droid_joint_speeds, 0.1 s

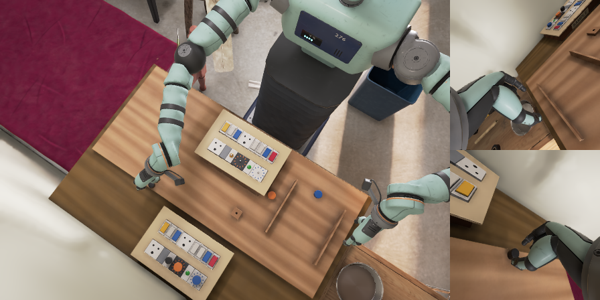R joints 78 31 -60 44 64 -79 87, 716 -230 58, 0 0 -100, 87 -50 0, 20, tips 13 17 104, 13 62 105, 5 37 62. L joints 69 93 -63 114 88 -64 65, 512 351 170, 0 0 -100, -100 1 0, 36, tips 13 -6 104, 13 -73 105, 5 -37 63. Torso joints 254. Base. Camera 708 57 1107, -20 -13 -97, -55 83 0

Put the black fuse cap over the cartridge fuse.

[-0.05, -0.06, -0.02, -0.09, -0.07, 0.11, -0.02, 0.76, 0.000, 0.000, 0.000, 0.000, 0.000, 0.000, 0.000, 0.000, 0.000, 0.00, 0.00, 0.00, 0.00, 0.00, 0.00, 0.00, 0.55, 0.000, 0.000, 0.000, 0.000, 0.000, 0.000, 0.000, 0.000, 0.000, 0.000, 0.000, 0.000, 0.00]
